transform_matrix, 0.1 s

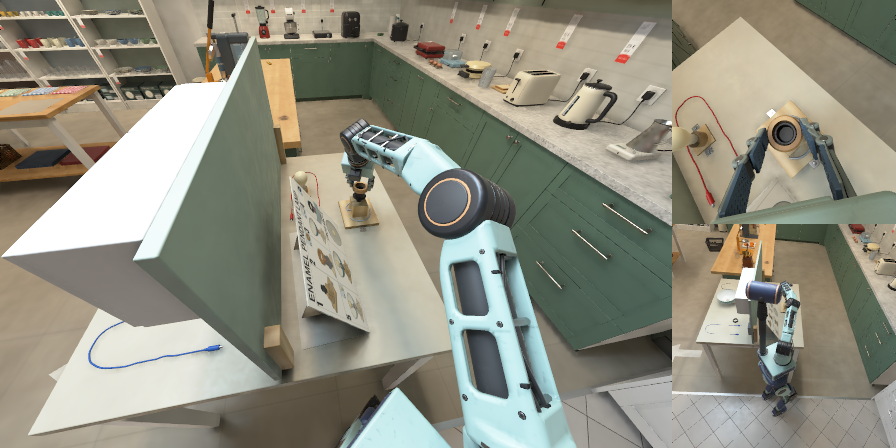R 495 637 160, 42 25 -87, 50 -87 -1, 55. Base. Head 48 47. Camera -27 194 670, 46 51 -73, 74 -67 0
matrix: 0.759 0.501 0.416 0.495 0.432 -0.865 0.255 0.637 0.487 -0.014 -0.873 0.160; gripper: 0.055
base: 0.000 0.000 0.000
head: 0.837 0.821

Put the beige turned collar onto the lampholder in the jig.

matrix: 0.759 0.502 0.416 0.495 0.432 -0.865 0.256 0.637 0.488 -0.014 -0.873 0.154; gripper: 0.047
head: 0.835 0.821
